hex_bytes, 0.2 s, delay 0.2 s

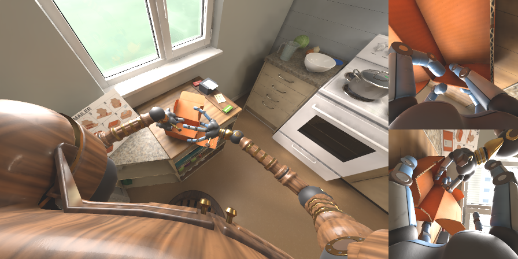R -10 688 485, -91 11 40, 21 -71 67, 195, tips 0 -113 178, 104 0 181, 0 104 181, -114 2 176. L -161 781 556, 11 90 43, 16 41 -90, 16, tips 0 0 179, 35 0 132, -1 -36 134, -34 0 133. Base. Camera 816, 0 84 54, 100 0 0

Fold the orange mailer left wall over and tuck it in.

8008008008008008000008008008008008008008008008008008008007F680A821800800800EDA80080080080080080080F80E7F8800800800800800800
